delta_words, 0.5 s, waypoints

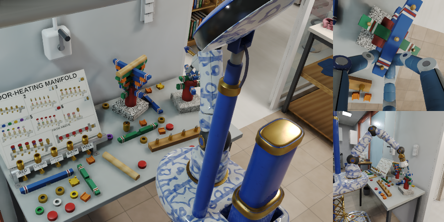R 228 1022 1483, -8 95 32, 94 -4 35, 12, tips 0 -23 146, 10 6 144, -5 6 144. Base. Camera 1964, 6 64 76, 100 -9 0

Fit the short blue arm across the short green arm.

R down 9 away 1 cw 1 close 12t500518492i502492498m498489498 B500500500
